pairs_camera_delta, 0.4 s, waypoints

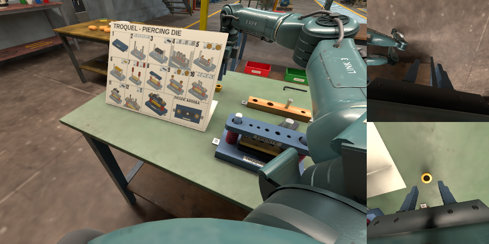R 162 -200 656, 1 74 68, 44 -61 66, 49. L -496 84 121, 0 73 68, -79 -42 45, 40. Base. Head -32 43. Camera 382, 0 -73 -68

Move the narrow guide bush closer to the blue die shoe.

R: position x=-5 y=+35 z=+33 | L: position x=+0 y=+0 z=+0 | base forward=+0 left=+0 turn_left=+0.0
